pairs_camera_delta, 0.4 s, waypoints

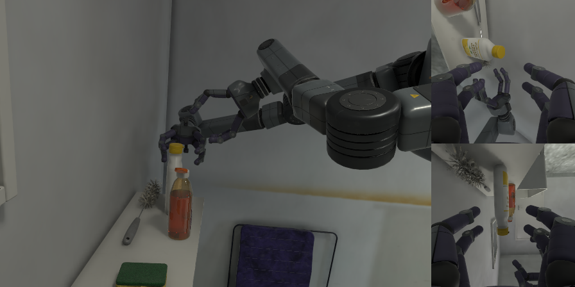R -116 37 1048, -5 55 -83, 100 8 0, 90, tips 22 -54 176, 22 55 176, -22 54 176, -22 -54 176. L -32 -61 946, -84 51 19, -54 -83 -15, 82, tips 22 50 176, 22 -51 176, -22 -52 176, -22 52 176. Camera 1375, 9 -97 -23

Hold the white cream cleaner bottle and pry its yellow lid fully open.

R: position x=-9 y=+39 z=-59 rotation rx=+0.1 ry=-0.2 rz=+0.8 grip=-12 thumb thumb_x=+0 thumb_y=+5 thumb_z=+0 index index_x=+0 index_y=-7 index_z=+0 middle middle_x=+0 middle_y=-7 middle_z=+0 ring ring_x=+0 ring_y=+7 ring_z=+0 | L: position x=-3 y=+3 z=+1 grip=-29 thumb thumb_x=+0 thumb_y=-12 thumb_z=+0 index index_x=+0 index_y=+13 index_z=+0 middle middle_x=+0 middle_y=+13 middle_z=+0 ring ring_x=+0 ring_y=-13 ring_z=+0
